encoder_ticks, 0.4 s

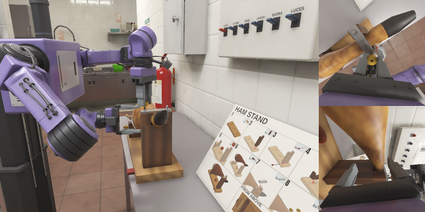R joints 52 33 69 131 -99 134 -52, 396 -57 207, 100 2 -1, 0 16 99, 87. L joints 92 -4 99 78 47 123 6, 430 -127 295, 0 0 -100, -54 -84 0, 28. Torso joints 820. Base. Camera 460 -861 469, 3 97 -25, 100 -3 -1
2643,2425,2834,3537,922,3574,1459,87,3091,2002,3179,2935,2582,3453,2121,28,820,0,0,2048

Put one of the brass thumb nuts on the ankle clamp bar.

2643,2425,2834,3537,922,3574,1458,87,3077,2007,3176,2945,2577,3438,2127,19,820,0,0,2048
